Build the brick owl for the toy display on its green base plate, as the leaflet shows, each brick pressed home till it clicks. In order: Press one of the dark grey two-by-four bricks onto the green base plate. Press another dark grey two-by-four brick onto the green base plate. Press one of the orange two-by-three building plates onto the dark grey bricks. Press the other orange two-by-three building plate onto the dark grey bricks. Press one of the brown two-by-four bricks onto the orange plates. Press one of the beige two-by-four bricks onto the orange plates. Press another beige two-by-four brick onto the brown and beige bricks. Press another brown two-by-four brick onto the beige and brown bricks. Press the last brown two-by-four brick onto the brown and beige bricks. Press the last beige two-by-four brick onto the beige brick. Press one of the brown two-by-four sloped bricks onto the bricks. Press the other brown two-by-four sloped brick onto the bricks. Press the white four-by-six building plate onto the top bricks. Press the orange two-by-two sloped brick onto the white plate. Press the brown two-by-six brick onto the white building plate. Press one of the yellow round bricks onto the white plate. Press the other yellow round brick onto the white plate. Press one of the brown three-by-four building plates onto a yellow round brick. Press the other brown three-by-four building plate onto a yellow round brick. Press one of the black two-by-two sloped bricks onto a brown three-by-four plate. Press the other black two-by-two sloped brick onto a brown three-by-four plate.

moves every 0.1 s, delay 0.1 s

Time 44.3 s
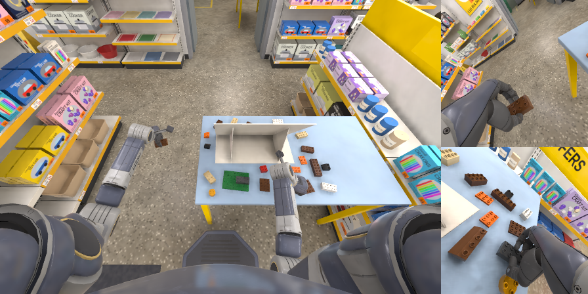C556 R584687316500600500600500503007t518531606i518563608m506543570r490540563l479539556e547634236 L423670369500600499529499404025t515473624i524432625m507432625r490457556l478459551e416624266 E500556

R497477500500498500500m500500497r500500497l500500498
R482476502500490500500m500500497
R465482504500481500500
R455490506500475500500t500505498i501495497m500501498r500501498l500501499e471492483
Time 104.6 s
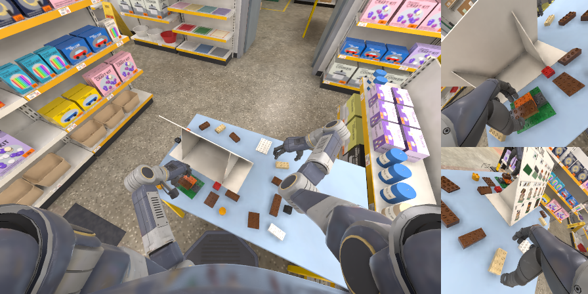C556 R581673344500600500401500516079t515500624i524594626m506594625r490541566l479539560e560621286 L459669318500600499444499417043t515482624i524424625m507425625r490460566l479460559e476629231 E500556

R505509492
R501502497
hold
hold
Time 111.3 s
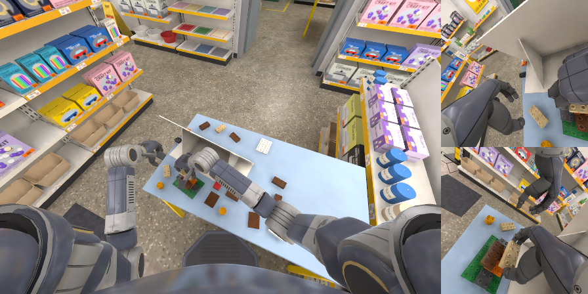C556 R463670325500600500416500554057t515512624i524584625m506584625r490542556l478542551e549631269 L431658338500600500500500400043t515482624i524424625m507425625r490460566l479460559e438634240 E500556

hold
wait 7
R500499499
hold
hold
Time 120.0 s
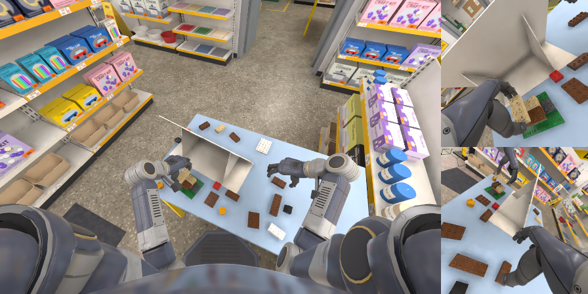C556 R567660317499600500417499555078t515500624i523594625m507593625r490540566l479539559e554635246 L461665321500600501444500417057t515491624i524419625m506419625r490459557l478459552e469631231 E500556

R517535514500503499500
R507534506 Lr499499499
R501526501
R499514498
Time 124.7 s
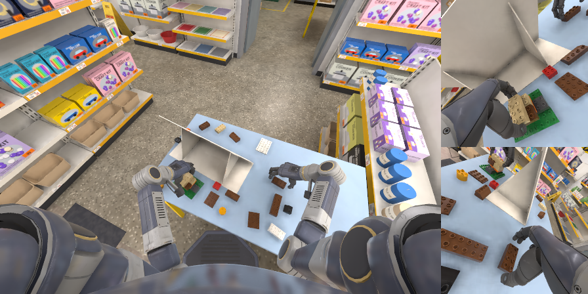C556 R571684321500600500418500557078t515500624i523594625m507593625r490540566l479539559e554635246 L462673321499600500445500417064t514495624i523417625m507416625r490457556l478458551e472630230 E500556

R500505499i500494500 L500497499t501504500m500493500r500503504l500501503
Rt500506500i500494500m500495500 L500494499t501501500r500502507l501502506
Rt500506500i500494500m500495500 L500487499l501501504
Rt500505500i500494500m500495500 L500481499r500500504l500500503e497502503
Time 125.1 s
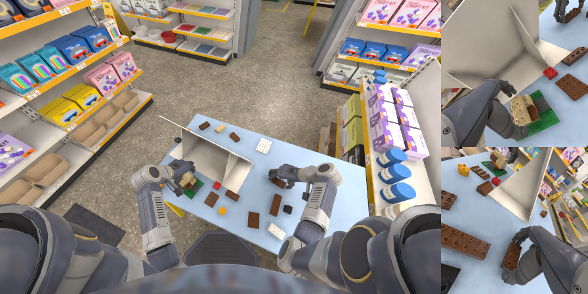C556 R571686321500600500418500557066t515506624i523587625m506588625r490540566l479539559e554635246 L462671321500600500445500417076t514499624i523408625m507408625r490460562l478460556e471631230 E500556

Rt500505500i500495500m500495500 L500486499t500499500l500500502
Rt500500501i501500500m500495500 L499495499r500500502
Rt500508500i500496500m500497500r500500499 Li501500500
Rt501524498i499489500m500492499r500500497l500500498 Ll501500501
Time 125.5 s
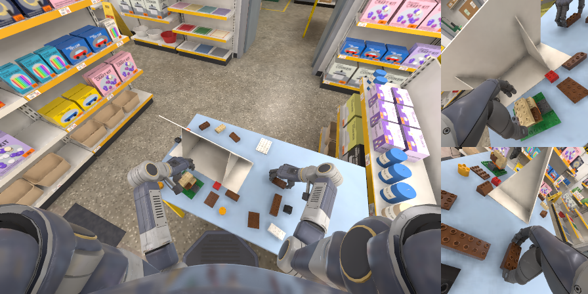C556 R571686321500600500418500557061t515507625i524584625m506584625r490540566l479539559e554635246 L462666321499600500445500417075t515499624i523408625m507408625r490460565l478461558e471631231 E500556

R499498499t503538492i499483498m499485497 L499499498
R500491499t503539491i499481498m499483496r500500497l500500497 L494493491500502499500
R500482499t503539490i498479497m499481495r500500497 L487488482500504499500
R500474499i498479497l501501498 L477488471500506500500
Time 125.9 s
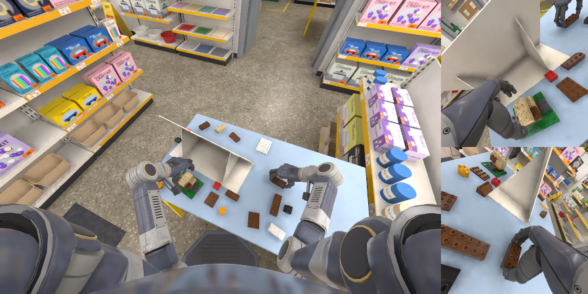C556 R571683321500600500418500557057t515511625i524584625m506584625r490540563l479539557e554635246 L460664318500600500443500418075t515499624i524408625m507408625r490460566l479461559e472630230 E500556

R500470499r500500497l501501498 L471489461500507500500
R500474499r500500497l500501498 L468490457499508500500e510497504
R500481499 L469491459499508500500e504500509
R499489500m500481496r500501497l500500498 L474493467499507500500e498502508
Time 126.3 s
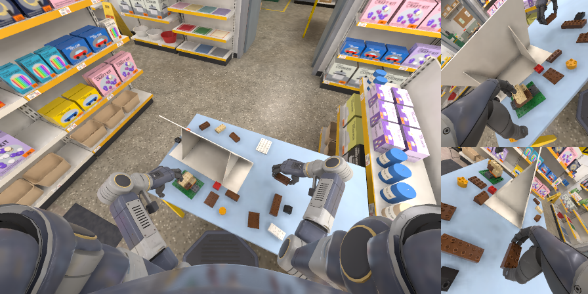C556 R572672321501600501418500557057t515511625i523584625m506584625r491540559l479541554e555635247 L447659302500600501435501424075t515499624i524408625m507408625r490460566l479461559e477629232 E500556

L481495475499506500500
Rl500501498 L489497486
R500500499
Rr499501499
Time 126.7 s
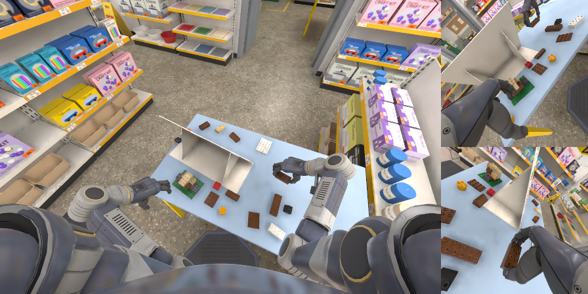C556 R571670321500600500418500557057t515511625i523584625m506584625r491541557l479541552e555635247 L441658293501600500430501429075t515499624i524408625m507408625r490460566l479461559e476629233 E500556

hold
L500500499
Rr500502499l500500499
L499501499
L499501498
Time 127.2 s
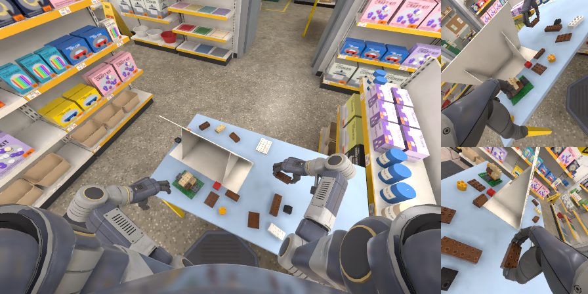C556 R571670321500600500418500557057t515511625i523584625m506584625r490543556l478542551e555635247 L441658293500600500430500429075t515499624i524408625m507408625r490460566l479461559e476630233 E500556

hold
hold
hold
B500502499
B498506494
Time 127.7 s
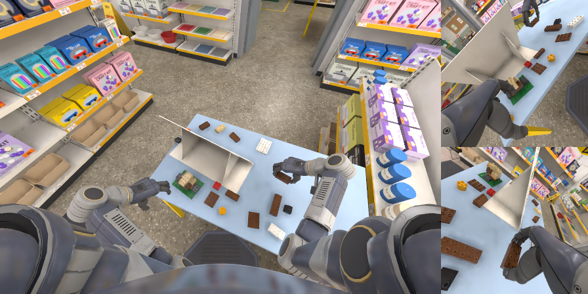C556 R571670321500600500418500557057t515511625i523584625m506584625r490543556l478542551e555635247 L441658293500600500430500429075t515499624i524408625m507408625r490460566l479461559e476630233 E500556

B496513488
B494520482
B492526476
B490532471
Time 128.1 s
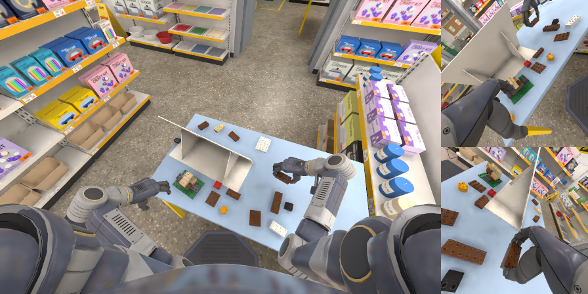C556 R571670321500600500418500557057t515511625i523584625m506584625r490543556l478542551e553635246 L440658293500600500430500429075t515499624i524408625m507408625r490460566l479461559e473630233 E500556

B489538466
B488543460
L499500500 B487548455
B486553451
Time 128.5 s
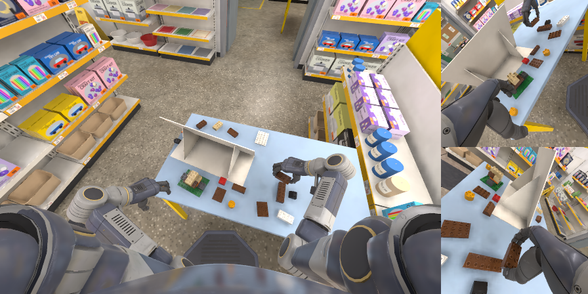C556 R571670321500600500418500557057t515511625i523584625m506584625r490543556l478542551e552635246 L440658293500600500430500429075t515499624i524408625m507408625r490460566l479461559e473630233 E500556

B484557448
B483560445
B483563443
B483566440
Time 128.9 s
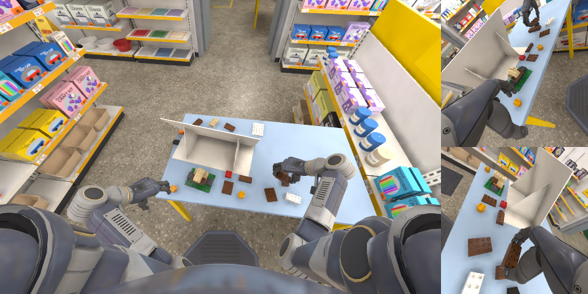C556 R571670321500600500418500557057t515511625i523584625m506584625r490543556l478542551e552635245 L440658293500600500430500429075t515499624i524408625m507408625r490460566l479461559e472630233 E500556

B483568438
B483568438
B482568438
B482568438
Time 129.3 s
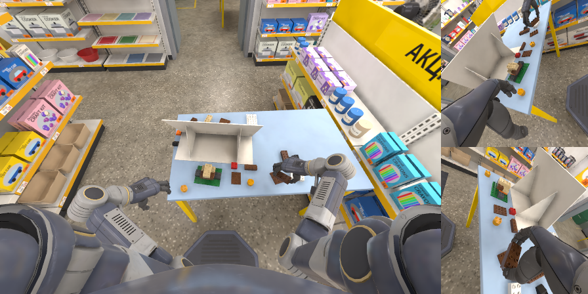C556 R572670321500600500418500557057t515511625i523584625m506584625r490543556l478542551e552635245 L441658293500600500430500429075t515499624i524408625m507408625r490460566l479461559e472630233 E500556

B483567439
B483565441
B483562443
B484559445
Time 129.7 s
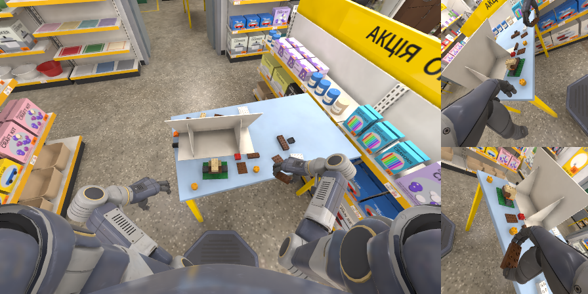C556 R572670321500600501418500557057t515511625i523584625m506584625r490543556l478542551e553635246 L441658293500600500430500429075t515499624i524408625m507408625r490460566l479461559e473630233 E500556

B485556449
B486552453
B487547457
B488541461
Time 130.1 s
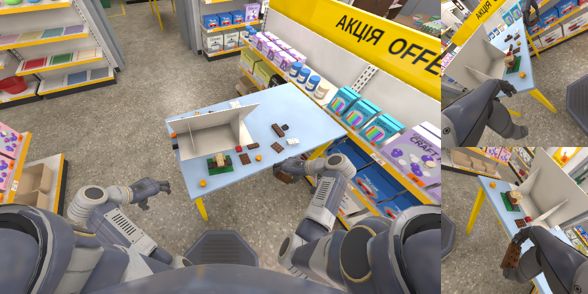C556 R572670321500600501418500557057t515511625i523584625m506584625r490543556l478542551e554635246 L441658293501600500430500429075t515499624i524408625m507408625r490460566l479461559e474630233 E500556

B490536467
B491530472
B493524478
B495517484
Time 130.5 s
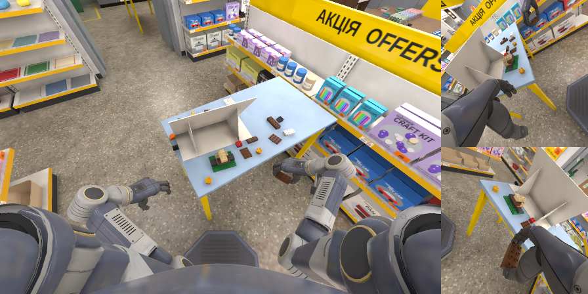C556 R572670321501600500418500557057t515511625i523584625m506584625r490543556l478542551e555635247 L441658293501600500430500429075t515499624i524408625m507408625r490460566l479461559e475630233 E500556

B497511490
B498505495
B499505493
B500512484
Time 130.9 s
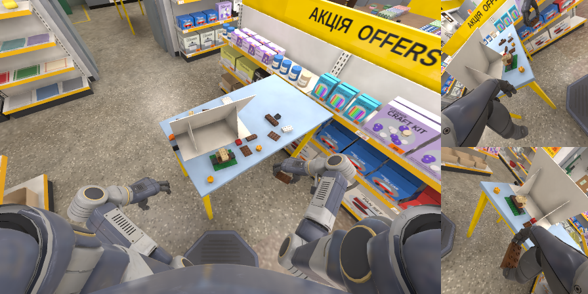C556 R572670321501600500418500557057t515511625i523584625m506584625r490543556l478542551e555635247 L441658293501600500430500429075t515499624i524408625m507408625r490460566l479461559e476630233 E500556

B501522471
B501532458
B501541448
Rt502538490i499479497 B501547440
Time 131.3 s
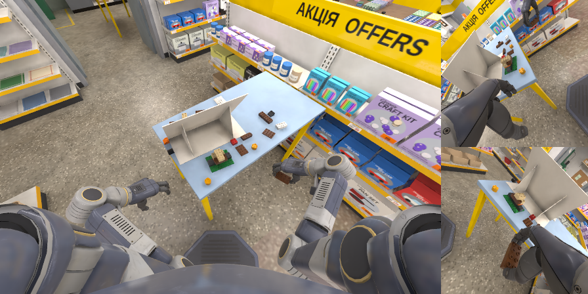C557 R567671318499600500418500557057t515511625i523584625m506584625r490543556l478542551e546635239 L437657290499600499430499429075t515499624i524408625m507408625r490460566l479461559e467630230 E500556

B503550434
B504552429
B505553426
B505554426
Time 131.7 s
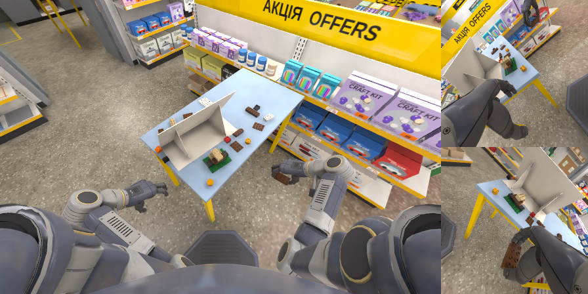C556 R570669320501600501418500557057t514511624i524583625m507584625r490543556l478542551e551635245 L439658292501600500430501429075t515499624i524408625m507408625r490460566l479461559e472630235 E500556

B505553428
B505549432
B504545439
B502540446
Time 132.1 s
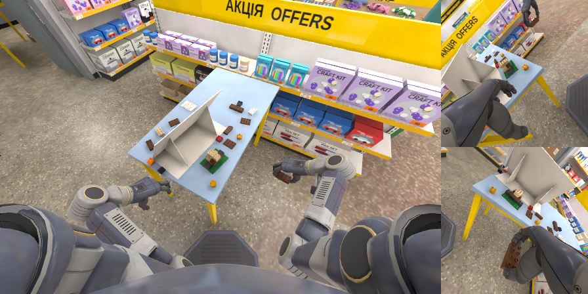C556 R572670321500600500418500557057t514511624i524583625m507584625r490543556l478542551e556635248 L441658293501600500430500429075t515499624i524408625m507408625r490460566l479461559e476630233 E500556

B499534453
B499524467
B499514481
B500505493
